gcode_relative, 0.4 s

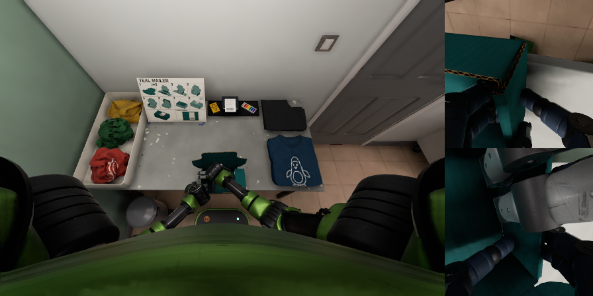R 364 112 45, 15 60 -78, -9 80 60, 18, tips 0 -14 145, 12 19 147, -12 23 147. L 309 121 39, 38 -22 -90, 6 98 -21, 4, tips 0 8 143, 12 -14 145, -12 -12 146. Base. Head 0 65. Camera 93 1 1021, 43 0 -91, 0 -100 0

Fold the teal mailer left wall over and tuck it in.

T1 G91 G1 X0.0 Y0.0 Z0.0 A0.0 B0.0 C0.0 S10.3
T1 M100 (thumb) 0.0 5.7 0.1
T2 G91 G1 X0.0 Y0.0 Z0.0 A0.0 B0.0 C0.0 S0.6
